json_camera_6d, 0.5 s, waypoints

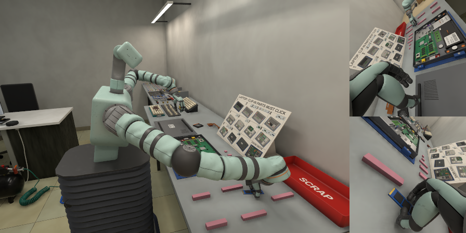R 311 303 752, 3 95 32, 1 -32 95, 9, tips 15 23 90, 15 54 91, 5 36 61. L 29 -44 1291, 3 94 33, -75 -19 63, 29, tips 13 -18 105, 18 -59 106, 4 -59 106. Base. Camera 534, -3 -95 -32
{"right": {"position": [0.311, 0.303, 0.752], "rotation": [-0.999, 0.025, 0.024, 0.015, -0.321, 0.947], "gripper": 0.009, "thumb": [0.015, 0.023, 0.090], "index": [0.015, 0.054, 0.091], "middle": [0.005, 0.036, 0.061]}, "left": {"position": [0.029, -0.044, 1.291], "rotation": [-0.659, 0.264, -0.705, -0.752, -0.194, 0.630], "gripper": 0.029, "thumb": [0.013, -0.018, 0.105], "index": [0.018, -0.059, 0.106], "middle": [0.004, -0.059, 0.106]}, "base": [0.000, 0.000, 0.000]}

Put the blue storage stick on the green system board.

{"right": {"position": [0.311, 0.304, 0.752], "rotation": [-0.999, 0.025, 0.023, 0.014, -0.321, 0.947], "gripper": 0.000, "thumb": [0.014, 0.026, 0.089], "index": [0.016, 0.050, 0.090], "middle": [0.005, 0.036, 0.056]}, "left": {"position": [0.029, -0.044, 1.291], "rotation": [-0.659, 0.264, -0.705, -0.752, -0.194, 0.630], "gripper": 0.026, "thumb": [0.013, -0.020, 0.104], "index": [0.018, -0.059, 0.105], "middle": [0.003, -0.059, 0.105]}, "base": [0.000, 0.000, 0.000]}
